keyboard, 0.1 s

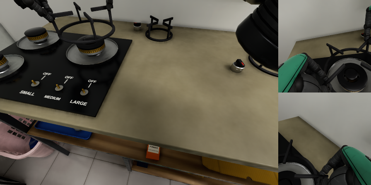R -100 133 491, -33 94 -6, -16 0 99, 0, tips 15 36 124, 17 51 125, 6 45 62, -10 43 56, -22 42 51. L -257 135 394, 34 94 6, 16 0 -99, 0, tips 16 -37 123, 16 -53 125, 7 -45 63, -10 -43 56, -22 -41 51. Base. Camera 285, 1 77 64, 100 -1 0

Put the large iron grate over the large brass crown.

R> a1 f5 L> f4 q1
